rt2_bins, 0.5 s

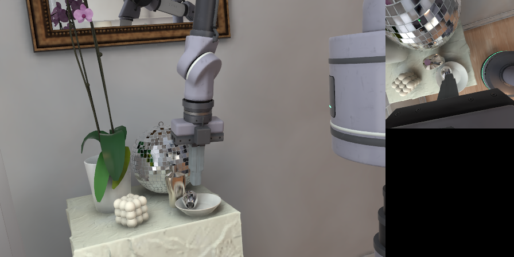R 455 179 725, 16 -7 -98, -73 -68 -7, 0. Camera 73 966 997, 43 -89 -17, -90 -42 -9

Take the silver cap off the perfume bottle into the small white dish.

0 130 121 130 187 121 103 152
